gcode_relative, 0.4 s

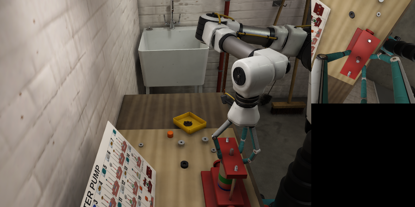R 364 164 206, 0 0 -100, -100 -2 0, 54, tips 0 -49 199, 20 16 198, -21 15 197. Camera 560 731 788, 7 -83 -56, -100 -5 -5

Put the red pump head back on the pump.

G91 G1 X0.7 Y-0.1 Z-8.8 A0.0 B0.0 C0.0 S39.0
